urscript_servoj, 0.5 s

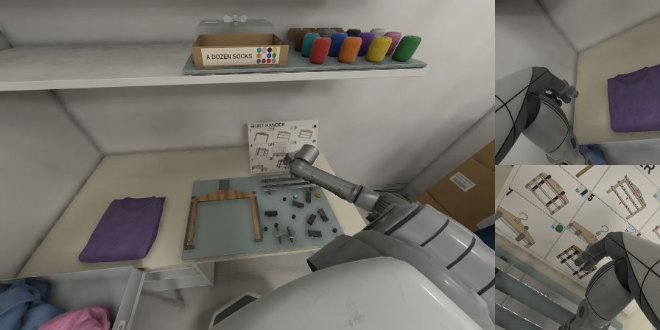R joints 3 53 -18 99 23 -58 52, 563 -540 858, 0 0 -100, 92 -40 0, 91, tips 10 -2 134, 26 104 136, 6 106 135, -11 43 72. L joints 1 76 13 136 65 -82 42, 495 449 1172, 0 0 -100, -100 0 0, 104, tips 9 10 133, 25 -112 135, 6 -113 135, -11 -113 131. Torso joints 835. Base. Head -29 46. Camera 124 -39 1535, 61 -33 -72, -48 -88 0
servoj([0.0485, 0.9241, -0.3095, 1.7232, 0.3958, -1.0114, 0.8998]) # right
rq_move(32) # right
set_thumb([0.010, -0.002, 0.134]) # right
set_index([0.026, 0.104, 0.136]) # right
set_middle([0.006, 0.106, 0.135]) # right
set_ring([-0.011, 0.043, 0.072]) # right
servoj([0.0241, 1.3346, 0.2211, 2.3652, 1.1342, -1.4309, 0.7329]) # left
rq_move(0) # left
set_thumb([0.009, 0.010, 0.133]) # left
set_index([0.025, -0.112, 0.135]) # left
set_middle([0.006, -0.113, 0.135]) # left
set_ring([-0.011, -0.113, 0.131]) # left
set_torso([0.835])
set_base([0.000, 0.000, 0.0000])
set_head([-0.4993, 0.7980])

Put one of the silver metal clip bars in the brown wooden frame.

servoj([0.0491, 0.8744, -0.3303, 1.6457, 0.3491, -0.9468, 0.8912]) # right
rq_move(124) # right
set_thumb([0.013, 0.018, 0.134]) # right
set_index([0.026, 0.084, 0.135]) # right
set_middle([0.006, 0.085, 0.135]) # right
set_base([0.000, 0.000, 0.0004])
